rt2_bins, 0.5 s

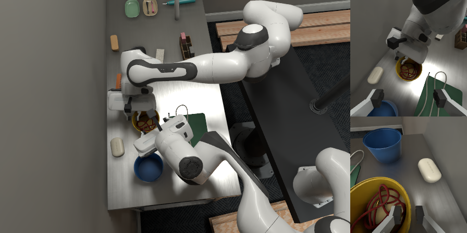R 761 -100 73, 22 75 -63, 96 -28 0, 22. L 676 20 215, 25 -74 -63, -95 -32 0, 80. Camera 674 347 1087, -8 -37 -93, -97 25 -1

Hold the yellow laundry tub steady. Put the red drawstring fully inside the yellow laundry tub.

0 117 93 196 128 127 128 57 128 128 128 128 128 128 0
